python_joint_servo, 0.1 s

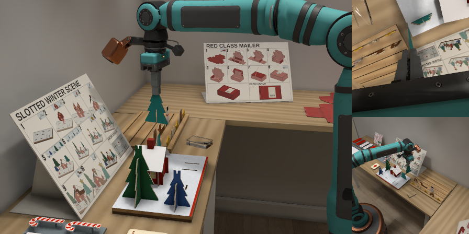R joints 7 0 92 0 87 -10, 657 -78 231, 0 0 -100, -5 100 0, 3. Base. Camera 104 933 548, 41 -85 -33, -90 -43 0
arm.servo_j([0.130, 0.006, 1.606, -0.001, 1.526, -0.182])
arm.gripper.move(0.003)
base.move(0.000, 0.000, 0.000)

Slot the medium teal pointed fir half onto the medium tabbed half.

arm.servo_j([0.068, -0.039, 1.665, -0.001, 1.513, -0.286])
arm.gripper.move(0.000)
